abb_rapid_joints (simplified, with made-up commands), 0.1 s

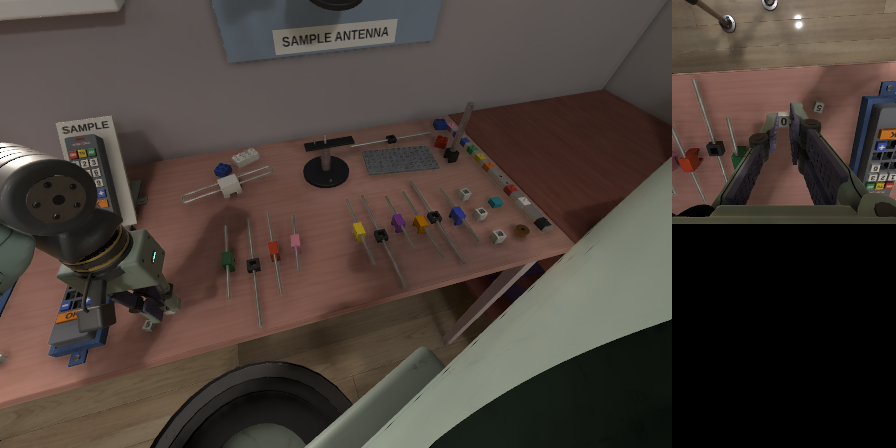R joints -83 98 67 137 68 99 146, 520 67 76, 0 0 -100, 40 92 0, 13. Torso joints 531. Base. Camera 218 -45 494, 51 -37 -78, -58 -81 0
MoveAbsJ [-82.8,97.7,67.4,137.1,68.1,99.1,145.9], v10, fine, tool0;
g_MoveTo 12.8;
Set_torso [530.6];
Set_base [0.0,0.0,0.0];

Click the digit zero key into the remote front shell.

MoveAbsJ [-84.8,101.4,69.5,134.1,67.6,96.1,129.4], v150, fine, tool0;
g_MoveTo 7.4;
